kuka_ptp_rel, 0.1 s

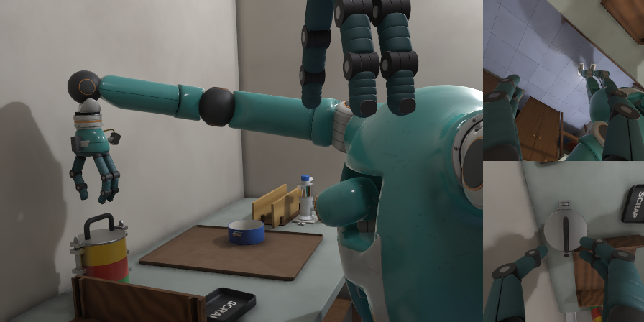R joints 101 52 -69 47 92 -101 -125, 617 -312 242, 0 0 -100, -80 60 0, 49, tips 0 -34 146, 12 33 147, -12 33 147. L joints 25 131 13 94 -45 110 -71, 302 409 451, 0 0 -100, 0 -100 0, 126, tips 0 75 145, 12 -74 147, -12 -74 147. Torso joints 471. Base. Camera 418 744 454, -12 -98 -15, -99 13 -4

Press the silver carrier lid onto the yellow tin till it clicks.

R: PTP_REL {A1 1.17, A2 -0.40, A3 0.18, A4 -1.38, A5 -0.22, A6 -1.14, A7 -0.64}
R: GRIP(69.7)
R: SET_thumb({thumb_x 0.0, thumb_y -8.8, thumb_z 0.0})
R: SET_index({index_x 0.0, index_y 7.7, index_z 0.0})
R: SET_middle({middle_x 0.0, middle_y 8.5, middle_z 0.0})
